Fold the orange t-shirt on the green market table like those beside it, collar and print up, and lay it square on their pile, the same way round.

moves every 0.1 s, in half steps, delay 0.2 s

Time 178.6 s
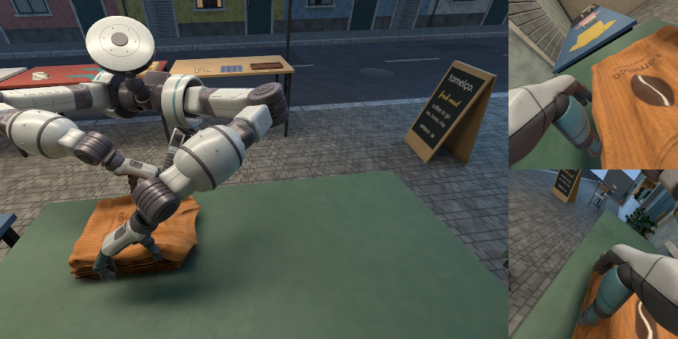C537 R403653421500600499599500513112t521494653i530623655m506628654e270576446 L414653347500600500594500533109t521507653i530377655m506378655e511574436

R496500525m499498501 L504500478t500504499i500496499
R496498525i500502499m499494501 L505500476
R496496528 L504496475
R496494528m500498500 L504492475
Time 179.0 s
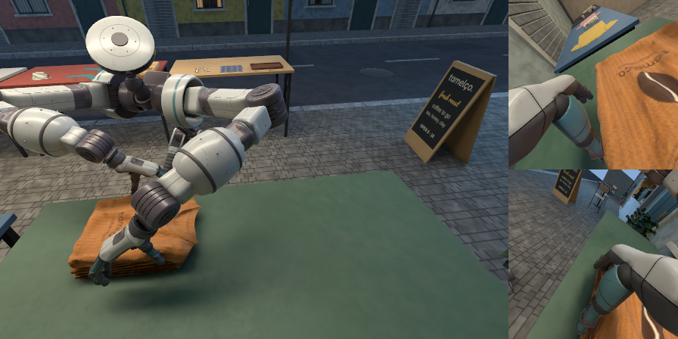C537 R402652426500600500599500513119t521486651i530629654m506632654e269574447 L415653343500600500594500533119t521514652i530371654m506370655e509575434

R495490530 L504488472
R493484525 L508484476
R488482519 L515480481500498500500
R482474513 L522474488
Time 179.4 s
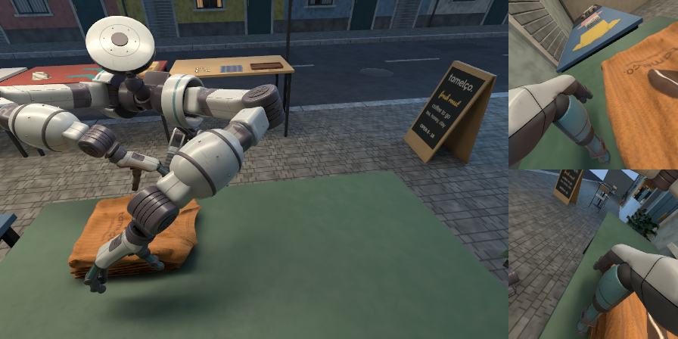C537 R401650432500600500599500513119t521486651i530625655m506631654e267571449 L416651338500600500594500533119t521514652i530370654m506370655e507574432

R477466508 L527464494
R473454506 L533452497500498500500
R469448504 L537444499
R467442503 L543440499500498500500
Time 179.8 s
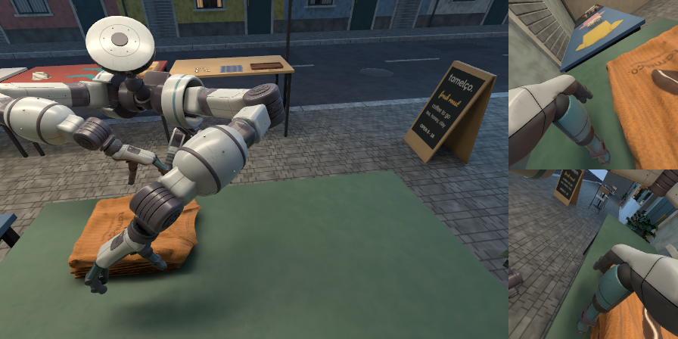C537 R397644433500600500599500513119t521486651i530625655m506631654e262569453 L421644336499600500594501534119t521514652i530370654m506370655e509573434

R463442501 L545440499500496500500
R462446500 L547446498
R457454501 L548452499501498499500
R456462502500502500500 L552460501501496499500
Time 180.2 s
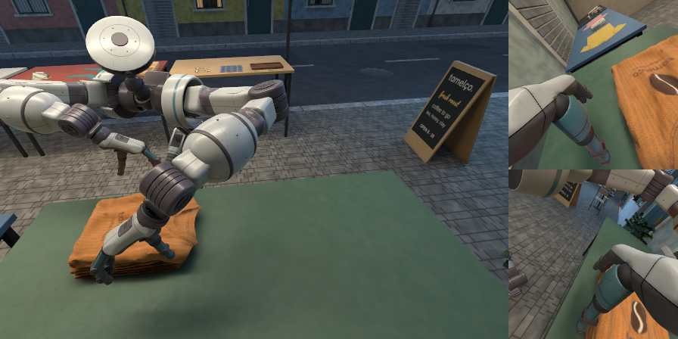C537 R389632434500600500599500513119t521486651i530625655m506631654e255566459 L430632336499600499593501536119t521514652i530370654m506370655e513572438

R455468501500506500500e464486538 L554466502501494499500
R453470500501506501500e463486540 L558470504500494500500
R452472498501506501500 L559472505500494500500
R448472496500506500500 L561474507500492500500
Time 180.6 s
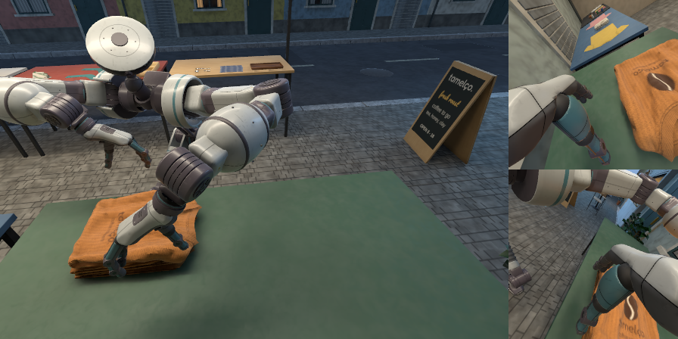C537 R380625434500600500600500510119t521486651i530625655m506631654e248564466 L441625336499600500592501539119t521514652i530370654m506370655e517572443

R445474494500506500500 L562474508501492499500
R442476493500506500500 L563474510501494499500
R442478491501506501500 L565478511500494500500
R442480491501506501500 L566482513500494500500
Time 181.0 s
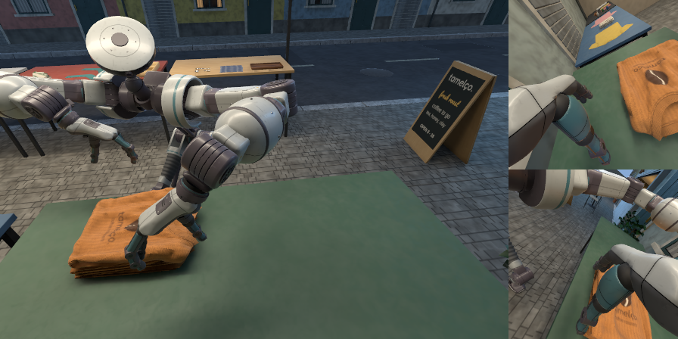C537 R369620433501600500600499506119t521486651i530625655m506631654e239564475 L454619338499600500590501544119t521514652i530370654m506370655e522574449

R442482491 L567482514501494499500
R442484491500504500500 L565482514501496499500
R442486491500506500500 L562486514501496499500
R445488491 L562488514500494500500
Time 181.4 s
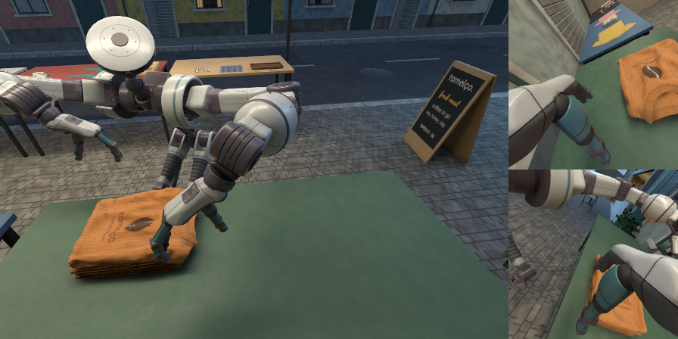C537 R357616431501600500600499502119t521486651i530625655m506631654e232566483 L467615341499600500588501547119t521514652i530370654m506370655e527577455

R447490489500504503500 L560490515500494500500
R449492489500504503500 L559492514
R452494490501504501500e480500532 L556494514501496499500
R454496491500504500500 L550494513
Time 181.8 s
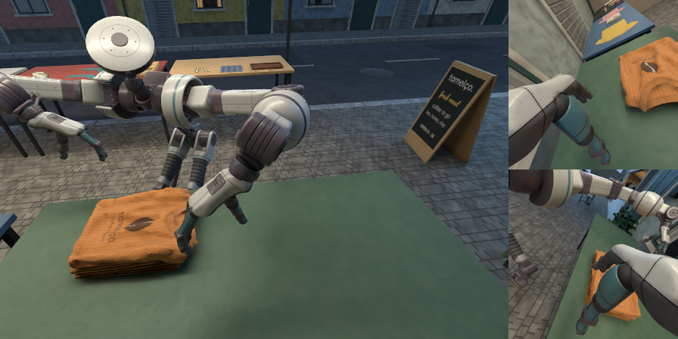C537 R346613429500600500600500499119t521486651i530625655m506631654e227568490 L480613344499600500587501550119t521514652i530370654m506370655e531582460

R456496491 L548496513501496499500
R459496491500502500500 L545498510
R465498492501502501500 L541498509499496499500
R469500493501504501500 L535500508
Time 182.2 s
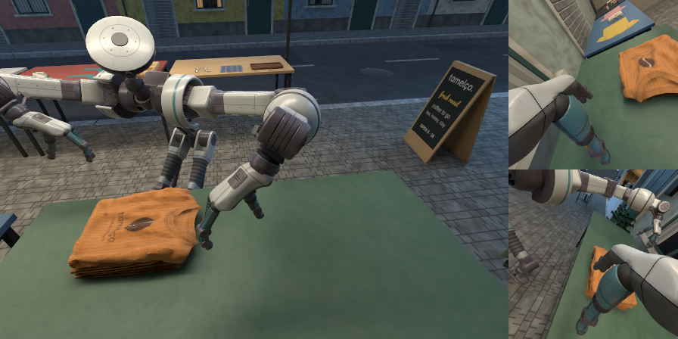C537 R337613427501600500600499497119t521486651i530625655m506631654e224569495 L490612347499600500585501552119t521514652i530370654m506370655e533585463

R473500495 L529500508500498500500
R483498496 L518498505
hold
L500500500
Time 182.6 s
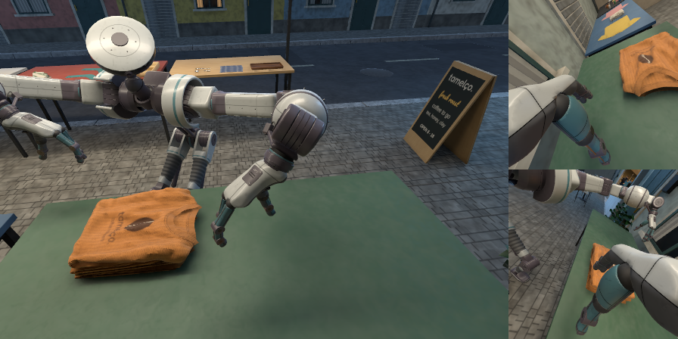C537 R332612426500600500600500495119t521486651i530625655m506631654e222571498 L495612348499600500584501554119t521514652i530370654m506370655e534587465

hold
hold
hold
hold
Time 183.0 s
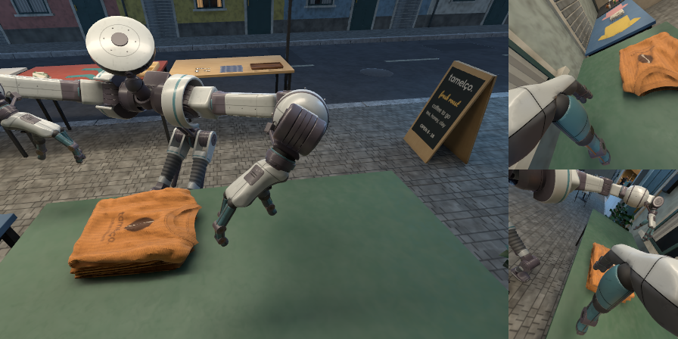C537 R332612425500600500600500495119t521486651i530625655m506631654e222571498 L496612348499600500584501554119t521514652i530370654m506370655e534587465

hold
hold
hold
hold
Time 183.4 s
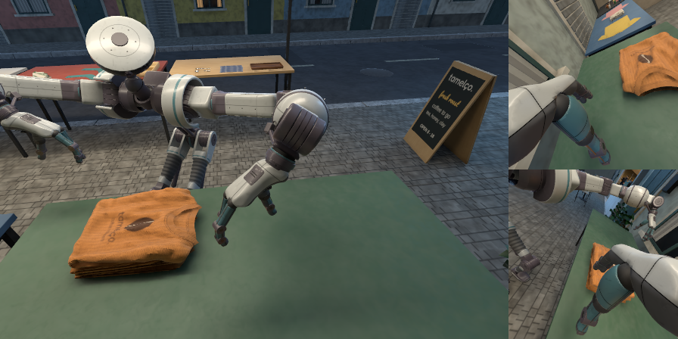C537 R332612425500600500600500495119t521486651i530625655m506631654e222571498 L495612348499600500584501554119t521514652i530370654m506370655e534587465

hold
hold
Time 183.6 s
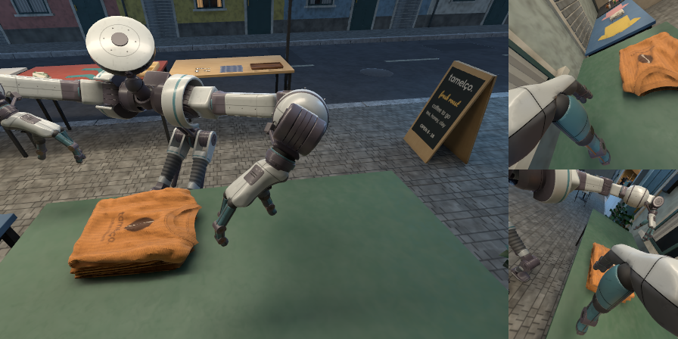C537 R332612425500600500600500495119t521486651i530625655m506631654e222571498 L495612348499600500584501554119t521514652i530370654m506370655e534587465

hold
hold
hold
hold
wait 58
done
